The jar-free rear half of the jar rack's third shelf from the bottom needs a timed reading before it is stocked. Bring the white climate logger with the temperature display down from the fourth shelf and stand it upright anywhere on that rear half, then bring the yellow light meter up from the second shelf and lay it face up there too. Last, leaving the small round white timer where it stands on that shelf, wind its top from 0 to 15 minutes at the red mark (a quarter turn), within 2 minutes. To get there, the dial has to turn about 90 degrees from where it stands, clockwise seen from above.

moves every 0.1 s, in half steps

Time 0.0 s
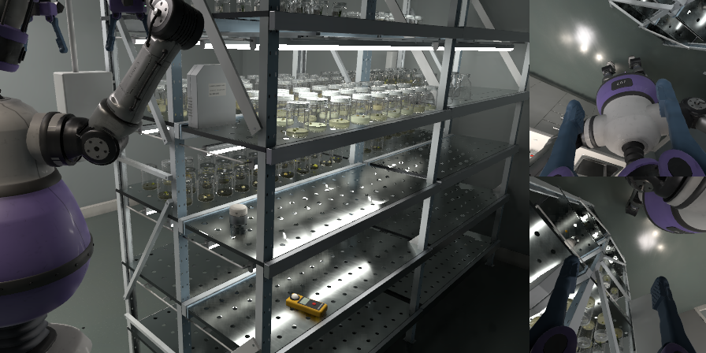C517 R411506560500600500400500500100e453489503 L344508575500600500600500500100e276482546

hold
R500502500 L500502500
R500510500e500510500 L500510500e500510500
R500518500e500520500 L500518500e500520500
R500526500e500528500 L500526500e502528501
R500534500e500534500 L500534500e500534500
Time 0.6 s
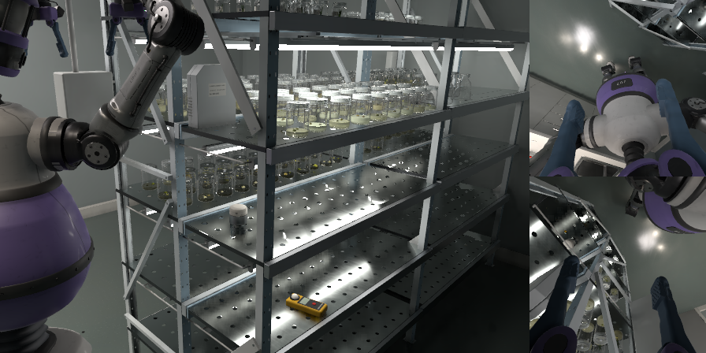C517 R411510560500600500400500500100e453493503 L344512575500600500600500500100e275486546

R500544500e501540498 L500544500e497540501
R500550500e504544500 L500550500e495542502
R500546500e504542500 L500548500e497540501
R500540500e500540500 L500542500e500540500
R500538500e498540499 L500538500e501540498
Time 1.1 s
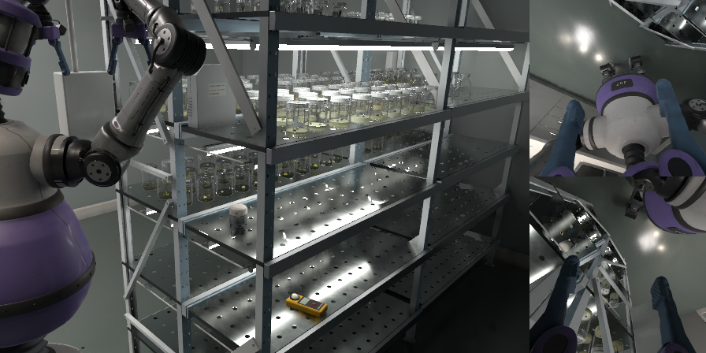C517 R411522560500600500400500500100e453504503 L344525575500600500600500500100e275497546

R500540500e500540500 L500538500e502540501
R500540500e500540500 L500540500e500540500
R500542500e500542500 L500542500e500540500
R500540500e500542500 L500540500e500542500
R500540500e500540500 L500540500e500542500
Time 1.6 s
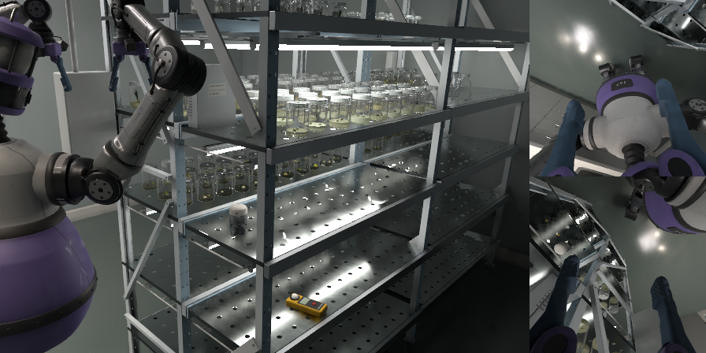C517 R411534560500600500400500500100e453516503 L344536575500600500600500500100e275508546

R500538500e500540500 L500538500e500540500
R500542500e500540500 L500540500e500540500
R500540500e500540500 L500540500e500540500
R500540500e500540500 L500542500e500540500
R500538500e500540500 L500540500e500540500
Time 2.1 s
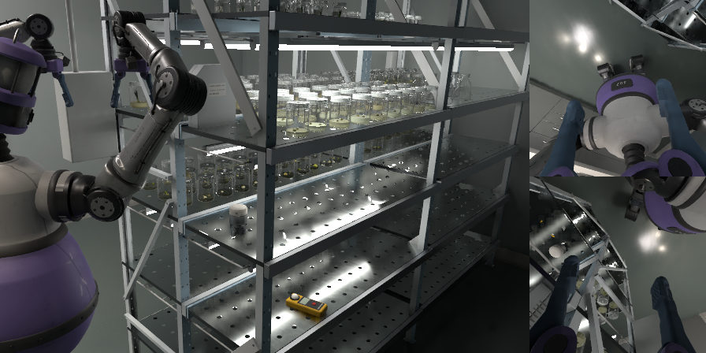C517 R411544560500600500400500500100e453527503 L344546575500600500600500500100e275519546

R500540500e500540500 L500540500e500540500
R500538500e500538500 L500536500e503540499
R500540500e500540500 L500540500e500540500
R500540500e500540500 L500540500e500540500
R500538500e500540500 L500538500e500540500
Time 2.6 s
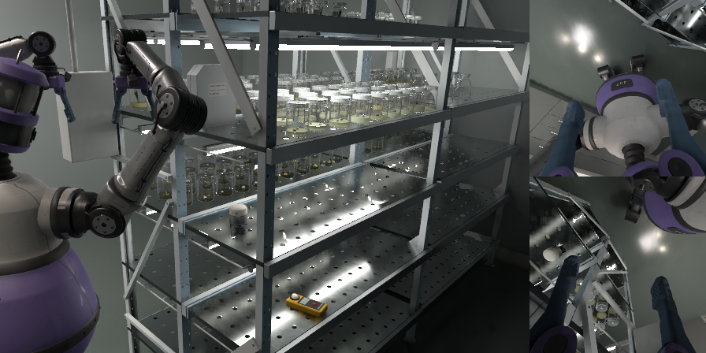C517 R411556560500600500400500500100e453538503 L344558575500600500600500500100e275531546

R500538500e500540500 L500538500e500540500
R500540500e500540500 L500540500e500540500
R500542500e500540500 L500540500e500540500
R500540500e500540500 L500540500e500540500
R500534500e497538501 L500536500e503540499
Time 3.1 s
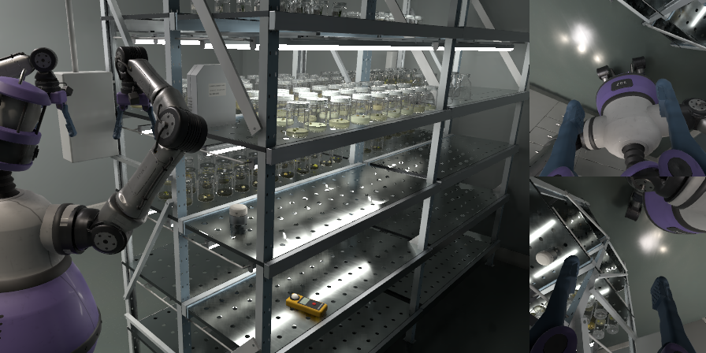C517 R411567560500600500400500500100e453549503 L344569575500600500600500500100e275542546

R500526500e493536501 L500528500e506538496
R500518500e496524500 L500518500e505526498
Re497510501 Le502510501
hold
hold
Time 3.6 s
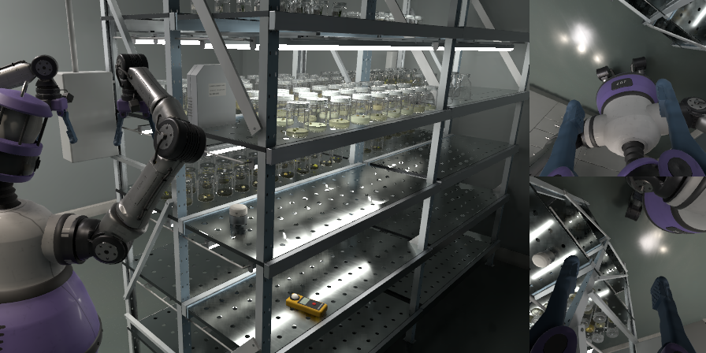C517 R411571560500600500400500500100e452554503 L344573575500600500600500500100e276547546

R503516508506486496484e523514517
R506530516513470490500e538526523
R505544524523458486500
R499550528531452483500
R491546531543452477500
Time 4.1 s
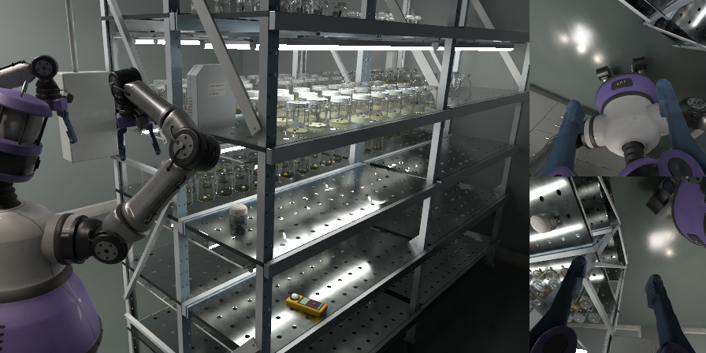C517 R411581566509597522407516468084e461560506 L344573575500600500600500500100e276547546

R483538534552458470500
R478514536558466466500
R476488535563472464500
R481462540564478467500
R486442546567480470500
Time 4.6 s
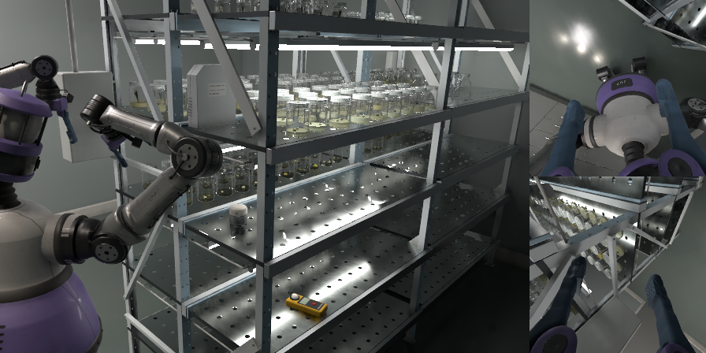C517 R406579576523562575430564468084e463563500 L344573575500600500600500500100e276547546

R498430560570478474500
R508424571572478479500
R520420580573484488500
R525416583571490496500e532534536
R525418572569506512500e510506543
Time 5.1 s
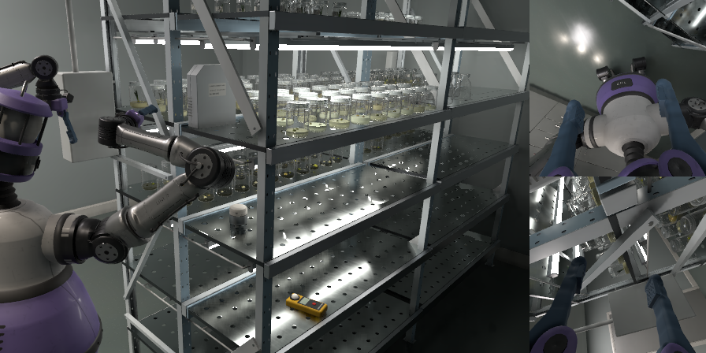C517 R410557597516499599442581511084e470571503 L345573575500600500600500500100e276547546

R527422558563518530500e478472545
R528428536554524547500e464456539
R535438515542524560500e460458533
R545450496529520569500e472474519
R555460478516518573500e489488504
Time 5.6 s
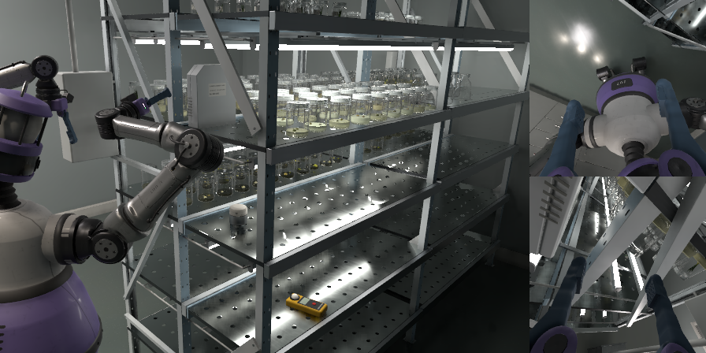C517 R419540602545478587419531550084e463562512 L344574575500600500600500500100e276547546

R564476454499518572500e502502486
R570490434485518565500e507508464
R571502426472516553500
R566510433466512542500
R556512466471506527500
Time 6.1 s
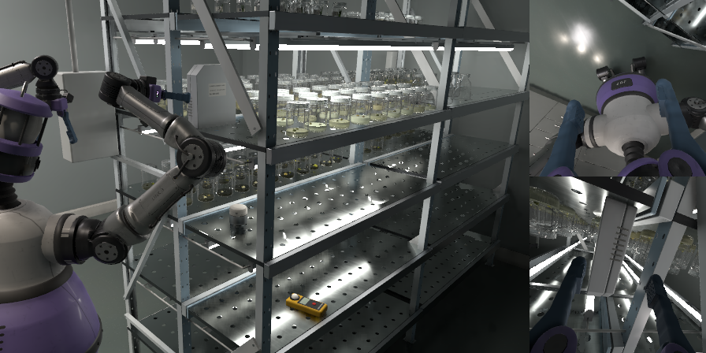C517 R437539585558521579420499559084e465565504 L344574575500600500600500500100e276547546

R545508498481504514500
R525506509
hold
hold
hold
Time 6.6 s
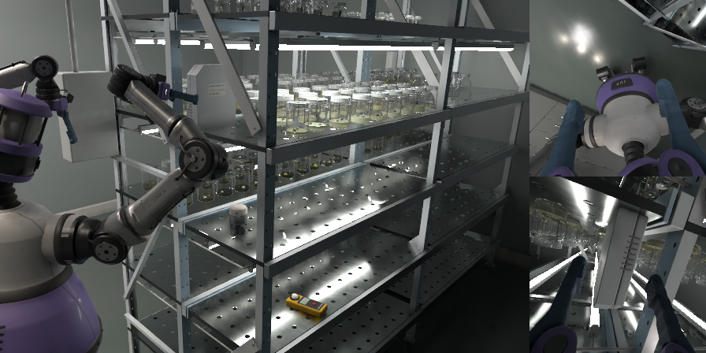C517 R442540586558528577420500560084e466566504 L344574575500600500600500500100e276547546

R512496518507488499500
R526492535512478497500
R538492549508484501500
R538490553500494504500
R528490541489510506500
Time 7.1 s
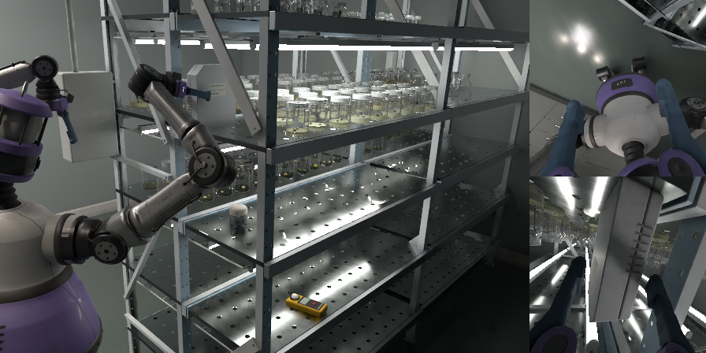C517 R450538597550526583415497552084e471572507 L344574575500600500600500500100e276547546

R520496524481522509500e463454525
R515498515481526509500
R517500516485524509500
R517500516489518506500
R517500516492512503500
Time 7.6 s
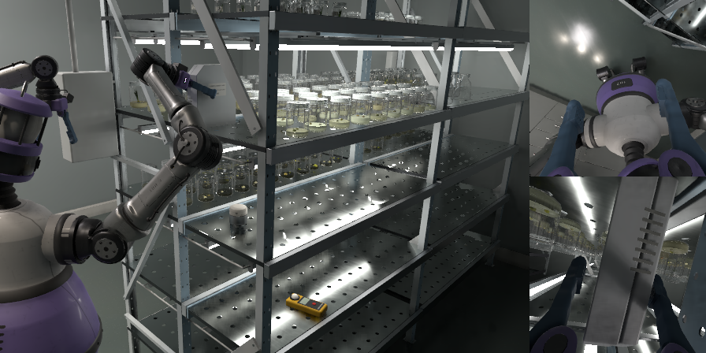C517 R455537602563541566427500569084e461561513 L344574575500600500600500500100e276547546

R513500515
R511500509500502500500
R507500505
hold
hold
R500500500500500500460
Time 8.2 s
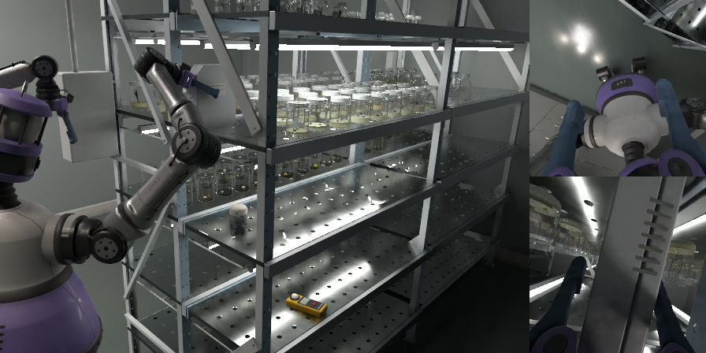C517 R457537603564542565429500570084e460560515 L344574575500600500600500500100e276547546

R500500500500500500460
R500500500500500500460
R500500500500500500460
R500500500500500500480
hold
R500498500
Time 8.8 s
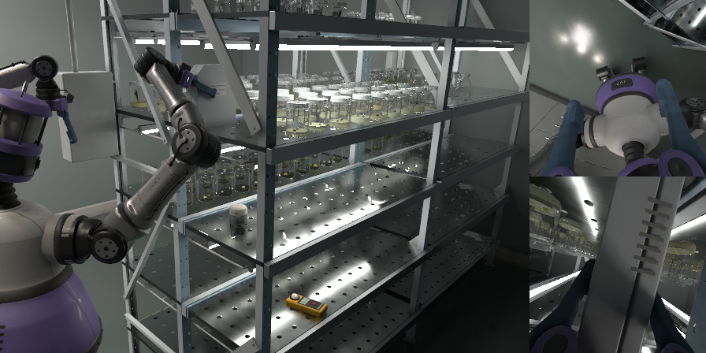C517 R457537603564542565429500570053e460560515 L344574575500600500600500500100e276547546

R500482500
R500468500
R496472498
R497486497
hold
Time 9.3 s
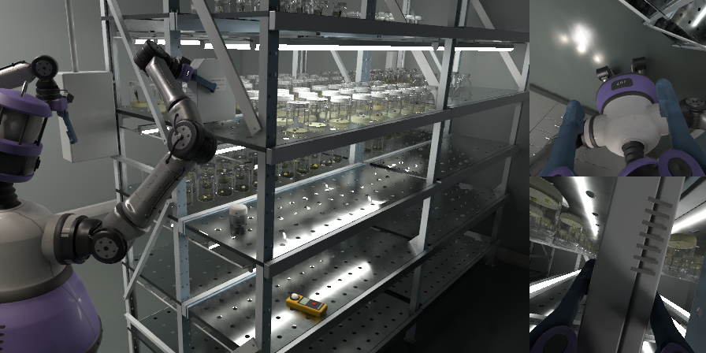C517 R457533604563543565429500570053e458558515 L344574575500600500600500500100e276547546

hold
R494496469503484499500
R490494437500466500500e550544461
R486492411499452502500e559558456
R476492405498444504500e553560458
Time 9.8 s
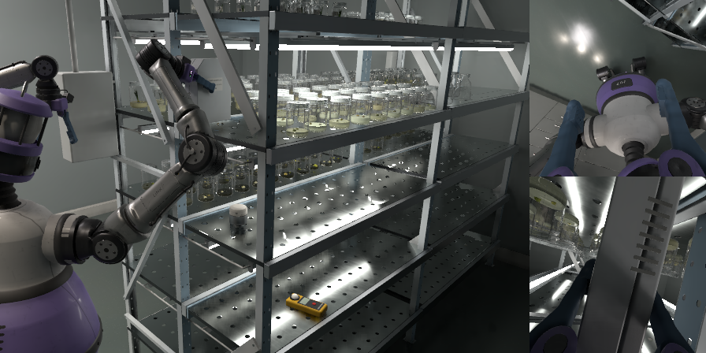C517 R455532592547543577415500552053e466566508 L345574575500600500600500500100e276547546

R462490407497440501500e542554468
R452488416497438501500
R438488432497440501500
R425486448498442499500
R403486467501444498500
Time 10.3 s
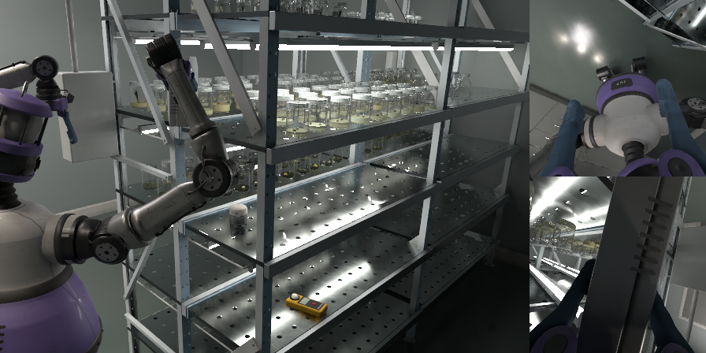C517 R440530571498546589400499498053e473575503 L345574575500600500600500500100e276547546

R387486479501446498500
R385494483501450498500
R394500478501454498500e498494521
R413512464501458498500
R431522448500460500500
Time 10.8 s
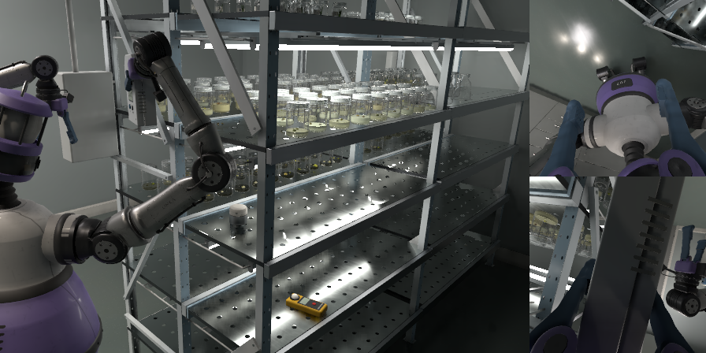C517 R412530565460547579411501454053e472573507 L344574575500600500600500500100e276547546

R447536431500462500500
R464550423500466500500
R482564431500472500500
R497574442498480499500
R512584462496488498500
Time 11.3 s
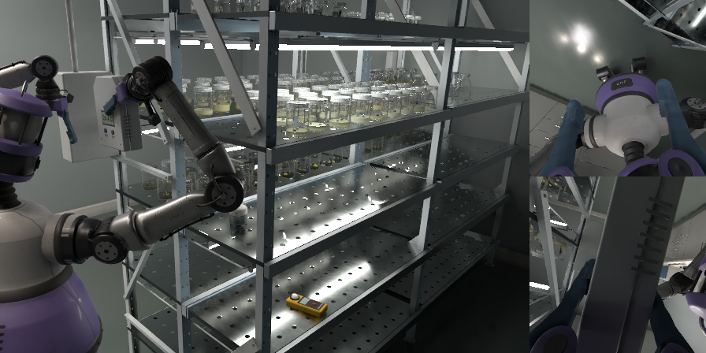C517 R404545547440547565427502431053e480587506 L344574575500600500600500500100e276547546

R523590482496496500500
R537602505496504500500
R548610525496510500500
R553610538495516502500
R556606546495520502500
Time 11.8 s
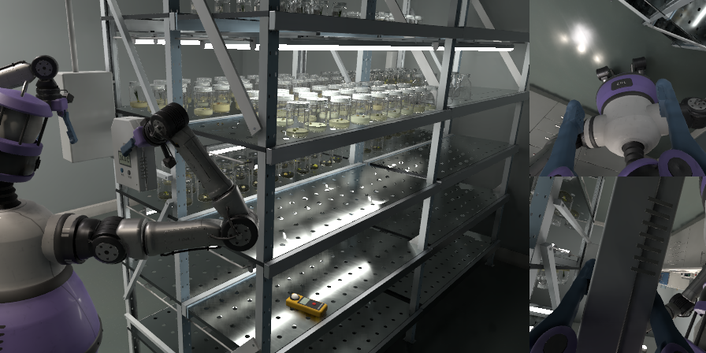C517 R415574550443549566424498436053e488615510 L345574575500600500600500500100e276547546

R561602550495524502500
R565598552495528502500e491616511
R570592554495532502500e483610499
R580588552497536503500
R588576545498542504500
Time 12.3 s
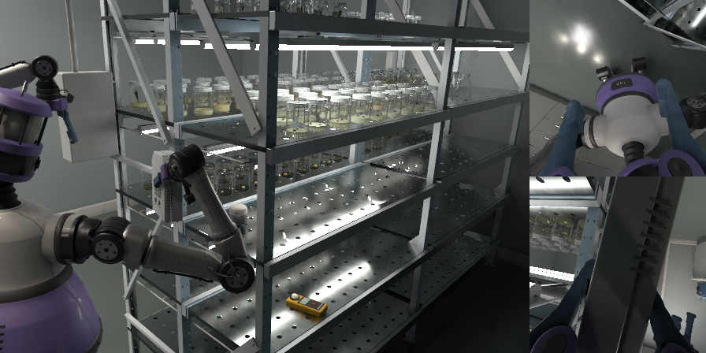C517 R433602564462551577409494459053e484647513 L345574575500600500600500500100e276547546

R596566535498546506500e467584486
R600546520500550504500e474560460
R607528505503552503500e480536437
R613510486504556502500e485514419
R621498472507560499500e485500409
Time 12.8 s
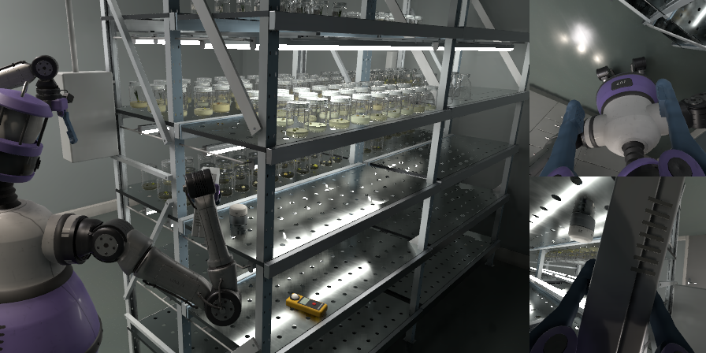C517 R458614569495550586400490500053e477663500 L345574575500600500600500500100e276547546

R622494466509560495500e481496402
R617498466508558491500e478500425
R605504480507552488500e481504454
R590508500505542489500
R577504523500536489500
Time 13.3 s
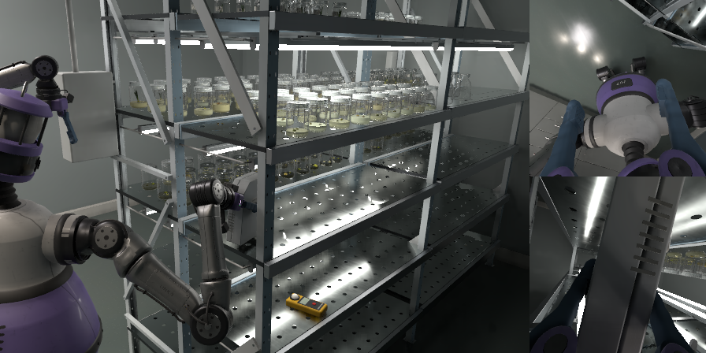C517 R491616563546543578415495553053e471664483 L345574575500600500600500500100e276547546

R569500537500534491500
R550504535499526493500
R531508524500514496500
R515510515501506498500
R507508509501502498500
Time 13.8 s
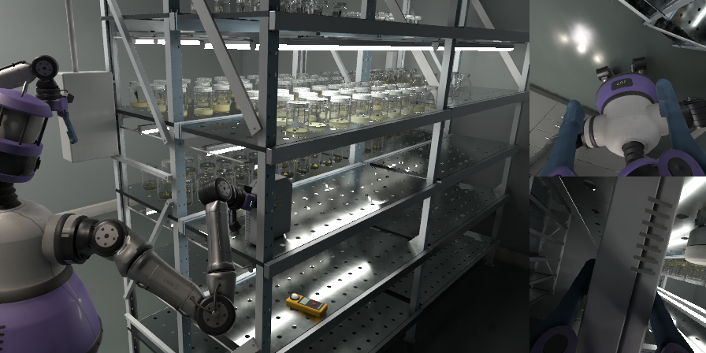C517 R504620570563542566428500569053e474659483 L345574575500600500600500500100e276547546

R503506503501502498500
R500504500500500500531
hold
R497500501500500500500
hold
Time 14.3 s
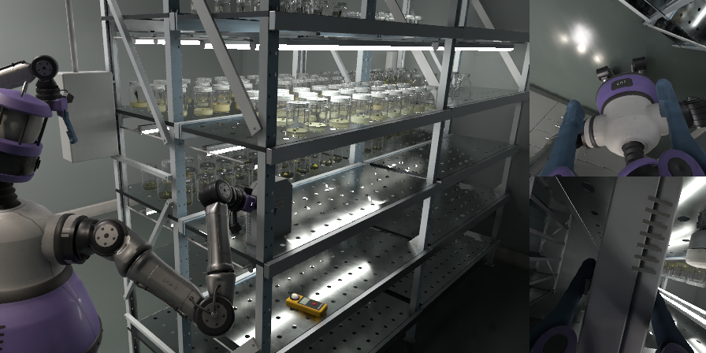C517 R504621570563542565428500570070e474659483 L344574575500600500600500500100e276547546

R500500500
hold
hold
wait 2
R497500497
R479502478501498507500
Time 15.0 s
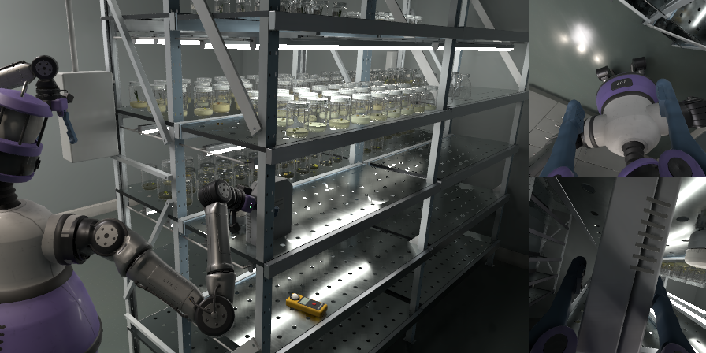C517 R503621569563542565428499569084e474659483 L344574575500600500600500500100e276547546

R457506459502498516500
R444512449501496533500
R437520449500492550500e494498484
R438530456501492559500e490482458
R441538466500494561516e484480447
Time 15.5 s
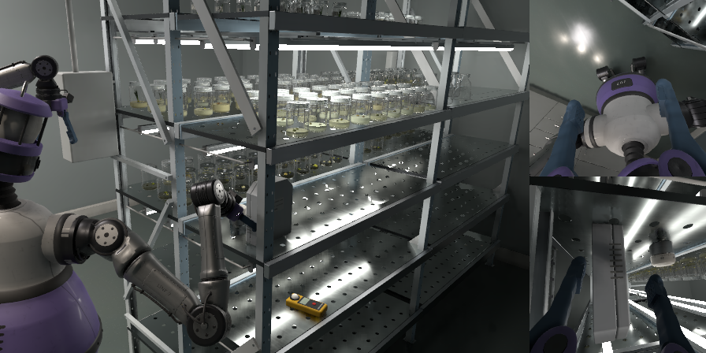C517 R487626557538562569431470566084e471661478 L344574575500600500600500500100e276547546

R439548474497496562500e480498461
R438556477495496561500e473516471
R435568483493496560500e462514457
R433580488492498560500e453518451
R431592498487502560500e454528465
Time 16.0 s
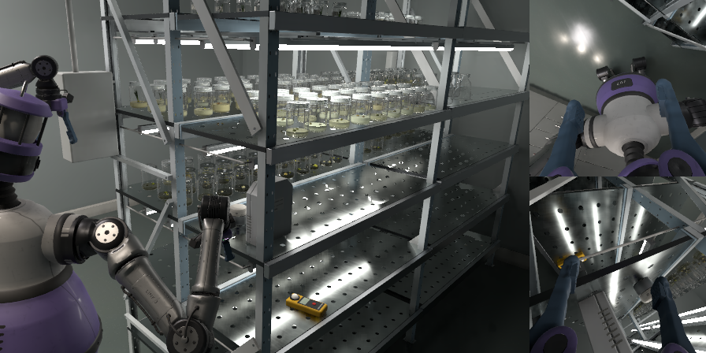C517 R472643552501575566453442566100e461663466 L344574575500600500600500500100e276547546

R435600509484506556500e457528475
R444606519482512551500e460532487
R450610530481518544500e466534498
R458610543485524535500
R465608550489528526500
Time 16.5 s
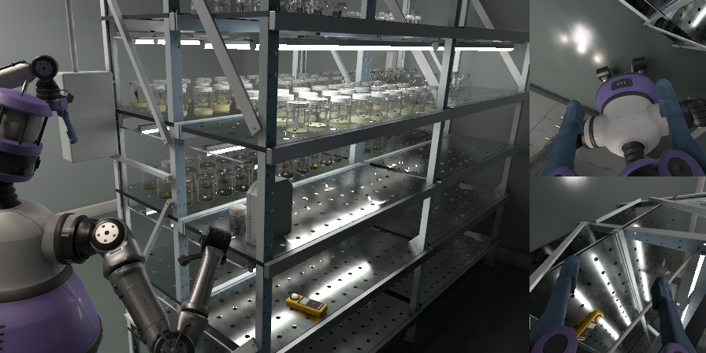C517 R455675560473578557495440580100e451672463 L344574575500600500600500500100e276547546

R475606559497536516500
R484602567506542507500
R498590571518544495500
R516576573529544484500
R534556567539540475500
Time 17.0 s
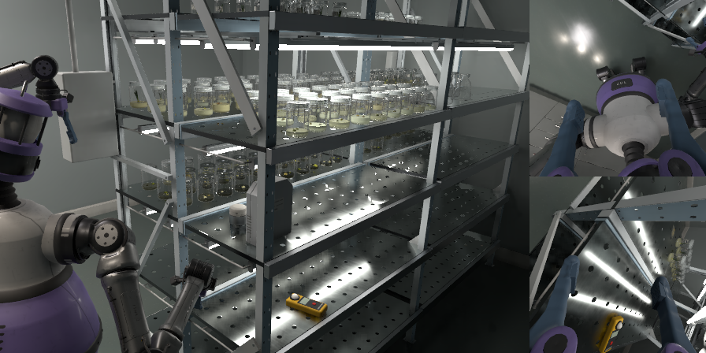C517 R454700579498567574524428566100e433686466 L344574575500600500600500500100e276547546

R550540561545534472500
R559526550547530472500
R564518539548528475500
R566510524550530480500
R564506513552530486500
